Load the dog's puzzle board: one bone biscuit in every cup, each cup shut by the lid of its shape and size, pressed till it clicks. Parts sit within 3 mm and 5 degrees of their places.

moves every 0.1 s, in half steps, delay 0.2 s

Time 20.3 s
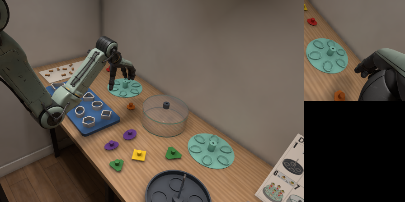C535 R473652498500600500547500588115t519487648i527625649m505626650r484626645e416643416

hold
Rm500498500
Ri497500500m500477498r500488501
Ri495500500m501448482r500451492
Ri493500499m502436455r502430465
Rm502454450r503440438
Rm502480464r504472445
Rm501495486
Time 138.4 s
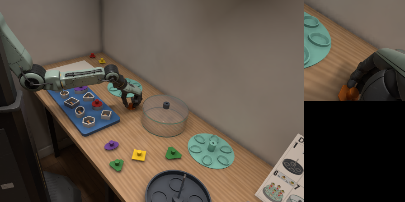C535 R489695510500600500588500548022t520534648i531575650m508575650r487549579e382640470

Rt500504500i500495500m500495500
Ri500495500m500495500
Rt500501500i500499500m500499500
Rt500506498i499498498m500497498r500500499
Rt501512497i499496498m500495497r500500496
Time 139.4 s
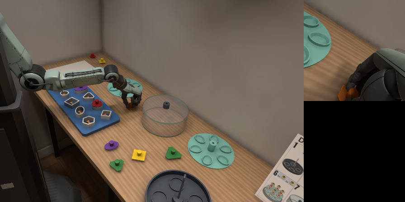C535 R489695510500600500588500548011t520538648i531569650m508568650r487549575e381640470

R500496500
R498480501r500501497
R492462506500502500500
R469452525500504500500r500501497
R444448545500506500500
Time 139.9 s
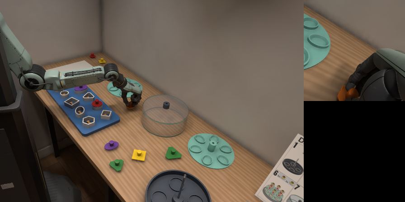C535 R489692510500600500588500548011t520538648i531569650m509568650r487550570e381640470

R426456554500508500500
R418468561498508501500r500501499
R413478562498506501500
R412482560500506500500
R408488558501506502500
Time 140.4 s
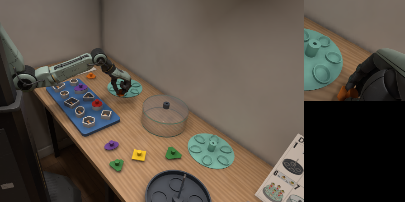C535 R471681523501600500591500542011t520538648i531569650m509568650r487551568e371644471

R406490555501508502500
R403494549500508503500
R403498545500506503500
R401500543501506502500
R400500539501506502500
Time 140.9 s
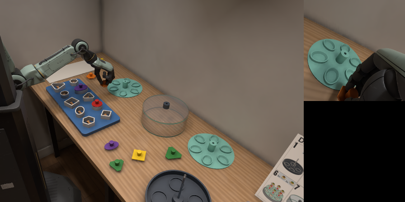C535 R445678538501600500593500536011t520538648i531569650m509568650r487551567e357646470

R398500533498506501500
R396500530498506501500
R394502528501508502500
R398504526501508502500
R409506521500506503500
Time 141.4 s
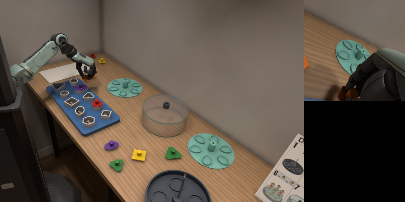C535 R417678547501600500596499530011t520538648i531569650m509568650r487551567e347648465

R426512516
R456520509500502503500
R484526505
R497518502
hold
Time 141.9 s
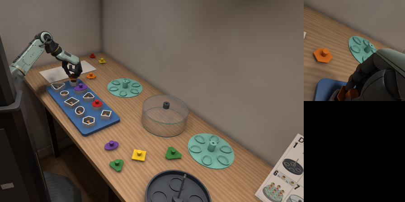C535 R398681552501600500597499525011t520538648i531569650m509568650r487551567e344648461

hold
hold
R501502502501504502500
R503504500500506500500
R503508500500504500500
R501510502500502500500
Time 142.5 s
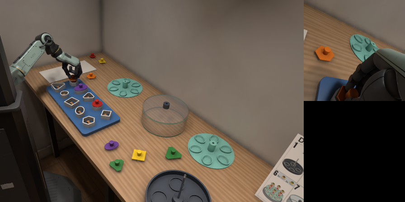C535 R398683552500600500597500524011t520538648i531569650m509568650r487551567e344648461

R500510500
R500510500
R500512500
R500512500
R499514498t502514497i498494498
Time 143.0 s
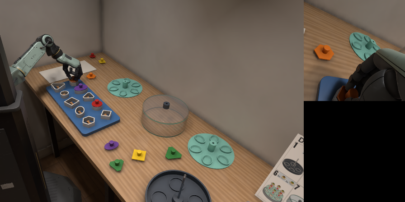C535 R398685552500600500598500522011t520538648i531568650m509568650r487551567e344648461

R500518500
R500524500
R501502502500500500500
hold
R500502503499500498500t501513496m499493497
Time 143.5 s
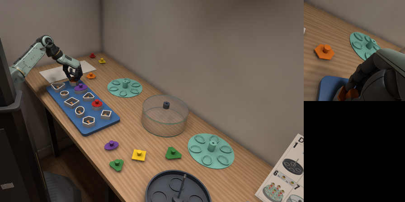C535 R398686552500600501598500522011t519538648i530568650m509568650r487551567e344648461

hold
hold
hold
R500502500
R500500500t501506499i500497499m500497499
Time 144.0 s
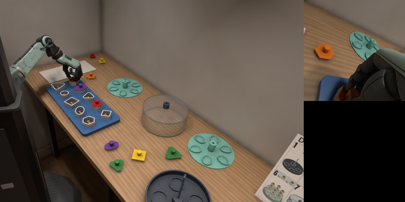C535 R398686552500600501598500522011t519538648i530568650m508568650r487551567e344648461

Rt500499500i500501500m500501500
R500498500
Rt500499500m500501500
Ri500501500m500501500
R500494500t500499500i500502500m500502500
R500480500498500501500t500495500i500506500m500506500r500499501
R502468506t500491500i500512500m500513499r500498506
R517458530500498500500i500512499m500512499
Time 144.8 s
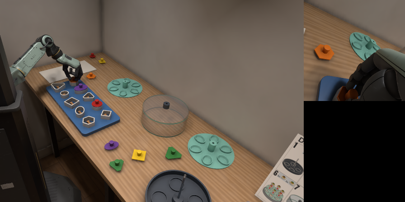C535 R398685552500600500598500522017t519535649i531572650m508571651r487551567e344648461

R532458559500496500500t500496500i500507500m500507500r500499507
R544476580500496500500t500501500i500501500r500499507
R550498591500496500500
R551516592500494500500i500499500
R547528588500494500500r500500501
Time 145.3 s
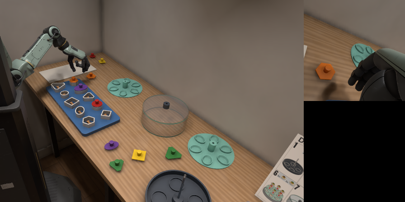C535 R406676566500600500597500524036t519528649i531583650m508583650r487549577e349647475

R538542570502496499500r500500501
R526548548503496498500
R513544526
R503534507
R500520500
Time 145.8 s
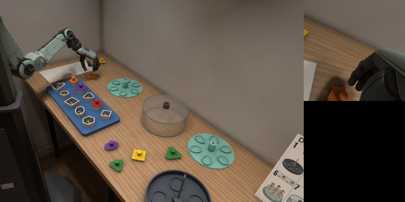C535 R416686585500600499596501529034t519529649i531583650m508583650r487548580e357642493

hold
hold
R499514498t500502500i500498500m500498500
R499526498t500505500i500495500m500495500
R499528498t500505500i500495500m500495500
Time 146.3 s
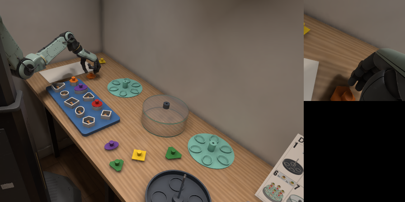C535 R416690585500600500596500529034t519529649i531582650m508583650r487548580e357642493

R498522501t500505500i500494500m500494500
R500514500t500504500i500494500m500494500
R500504500t500504500i500494500m500494500
Rt500505500i500494500m500494500
Rt500505500i500499500m500494500
